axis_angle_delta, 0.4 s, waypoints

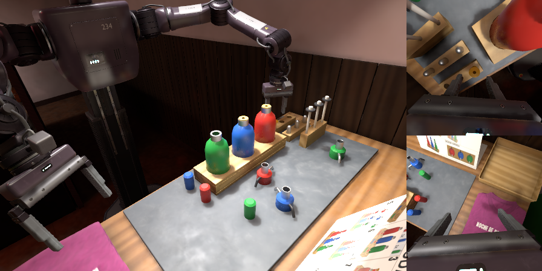R 646 -277 254, 39 22 -89, 48 -88 0, 110. L 511 514 120, 0 0 -100, -63 -77 0, 56. Base. Camera 1024 -270 585, -68 51 -53, 64 76 -8

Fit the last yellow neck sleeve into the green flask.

right position: 0.0 0.0 0.0; rotation: 1.00 -0.01 0.07 0.1
left position: 0.0 -0.1 -4.3; rotation: 0.53 -0.85 -0.02 0.2
base: 0.0 0.0 0.0
